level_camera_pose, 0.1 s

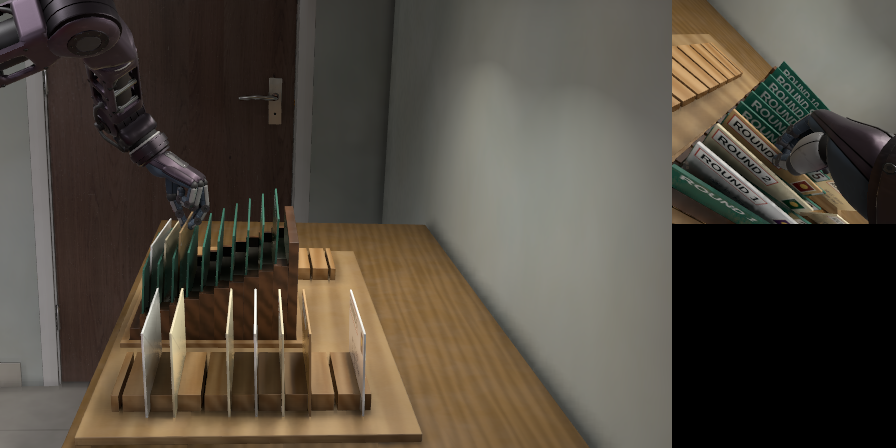R -225 349 1262, 2 100 -3, 100 -2 6, 0, tips 13 35 104, 20 46 105, 6 46 106, -9 35 47, -18 35 42. Base. Camera 521, 1 26 96, 100 -4 0
R444587566502600497600498506000t500500500i500500500m500500500r500500500l500500500 B500500500

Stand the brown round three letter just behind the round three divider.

R444587566502600496600498506000t502512495i498494498m499493496
